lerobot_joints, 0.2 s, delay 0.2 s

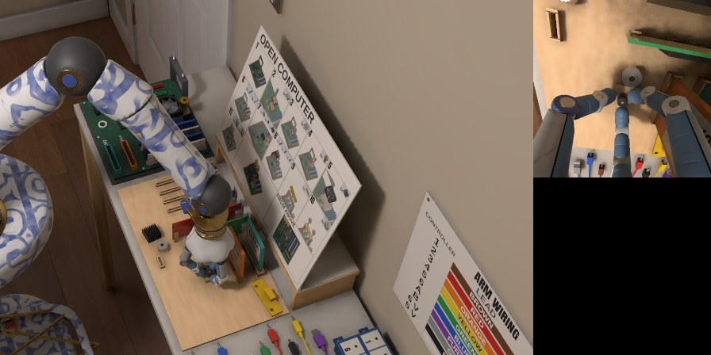R joints 12 43 -22 102 23 41 -26, 476 -227 32, 0 0 -100, 94 -35 0, 18, tips 0 -17 146, 15 8 146, -15 8 147. Torso joints 522. Base. Camera 121 -1083 1516, 29 55 -78, 91 -40 6
{"j1.pos": 12.1, "j2.pos": 42.5, "j3.pos": -22.1, "j4.pos": 101.5, "j5.pos": 23.2, "j6.pos": 40.5, "j7.pos": -26.5, "grip.pos": 13, "thumb_x.pos": 0.0, "thumb_y.pos": -17.1, "thumb_z.pos": 146.4, "index_x.pos": 14.6, "index_y.pos": 8.3, "index_z.pos": 146.5, "middle_x.pos": -14.7, "middle_y.pos": 8.4, "middle_z.pos": 146.6, "t1.pos": 522.3, "forward.pos": 0.0, "left.pos": 0.0, "turn_left.pos": 0.0}

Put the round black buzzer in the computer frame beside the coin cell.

{"j1.pos": 12.0, "j2.pos": 42.4, "j3.pos": -22.1, "j4.pos": 101.6, "j5.pos": 23.1, "j6.pos": 40.5, "j7.pos": -26.4, "grip.pos": 5, "thumb_x.pos": 0.0, "thumb_y.pos": -10.7, "thumb_z.pos": 146.5, "index_x.pos": 10.6, "index_y.pos": 6.3, "index_z.pos": 146.5, "middle_x.pos": -9.4, "middle_y.pos": 5.2, "middle_z.pos": 146.7, "t1.pos": 522.3, "forward.pos": 0.1, "left.pos": -0.1, "turn_left.pos": 0.0}
